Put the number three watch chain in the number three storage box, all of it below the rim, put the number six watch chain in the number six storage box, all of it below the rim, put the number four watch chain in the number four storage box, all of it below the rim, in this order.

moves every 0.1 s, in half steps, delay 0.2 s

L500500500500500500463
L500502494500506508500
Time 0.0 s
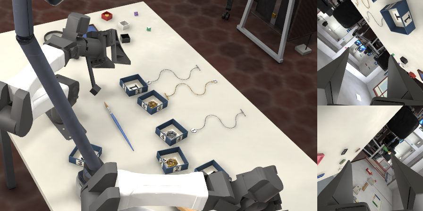C541 R588748450564550558466451580075 L498749572575544549435562544075

L500502489500516520500
L501502482505532535500
L504494479512550548500
L508490480521564556500
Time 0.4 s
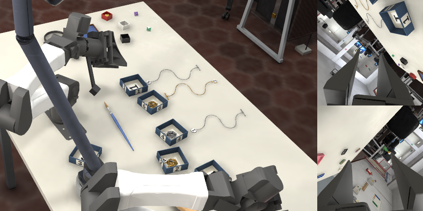C541 R588748450564550558466451580075 L498750571575548545434559547038

L508490483528574560500
L508496486531582560500
L507500490534586560500
L508504491534588557500
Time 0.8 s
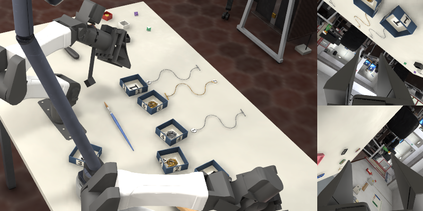C541 R588748450564550558466451580075 L502747568573563525442539571038

L511506494532592553500
L515512493532594550500
L520512494531596546500
L525514494529600542500
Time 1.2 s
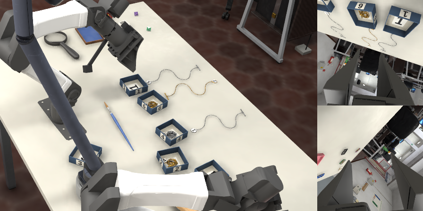C541 R588748450564550558466451580075 L506747566562578505470518594038

L531514494526600539500
L532516495523600536500
L534516494520598534500
L530514495518586528500
